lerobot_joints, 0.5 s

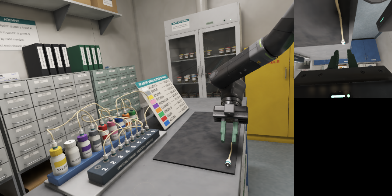R joints 27 27 91 41 89 51, 413 -76 75, 0 73 -68, -100 -2 -1, 23. Torso joints 339. Base. Camera 331 519 356, 53 -82 -19, -85 -52 -13
{"j1.pos": 27.4, "j2.pos": 26.6, "j3.pos": 91.2, "j4.pos": 40.6, "j5.pos": 89.1, "j6.pos": 50.5, "grip.pos": 21, "t1.pos": 339.0, "forward.pos": 0.0, "left.pos": 0.0, "turn_left.pos": 0.0}

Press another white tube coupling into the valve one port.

{"j1.pos": 27.9, "j2.pos": 27.2, "j3.pos": 91.6, "j4.pos": 41.0, "j5.pos": 89.1, "j6.pos": 50.4, "grip.pos": 21, "t1.pos": 339.0, "forward.pos": -0.2, "left.pos": -0.2, "turn_left.pos": 0.0}
